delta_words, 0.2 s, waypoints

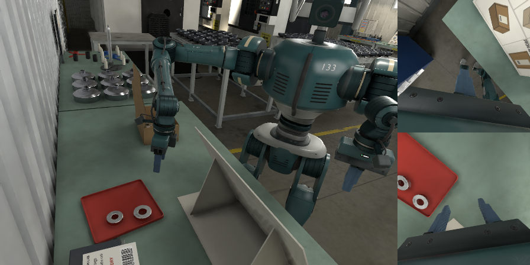R -87 512 685, -9 100 -1, 9 2 100, 65. L 424 403 498, -1 100 -1, -87 -1 50, 0. Base. Camera 1454, 4 49 87, 100 -9 0

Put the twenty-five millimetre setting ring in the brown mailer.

R left 11 down 9 near 53 tipnear 1 cw 6 tipright 2 L right 0 tipaway 0 B500500500
